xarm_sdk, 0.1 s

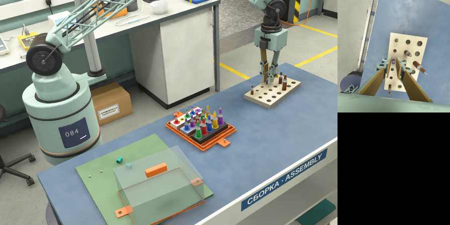R 438 869 54, 0 0 -100, 98 18 0, 19. Base. Camera 1498 -285 930, -72 41 -56, 54 83 -9
arm.set_servo_cartesian([438.4, 868.7, 53.8, 179.9, 0.1, 100.1])
arm.set_gripper_position(92)
base.move(0.0, 0.0, 0.0)

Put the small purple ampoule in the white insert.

arm.set_gripper_position(43)
base.move(0.0, -0.1, 0.0)
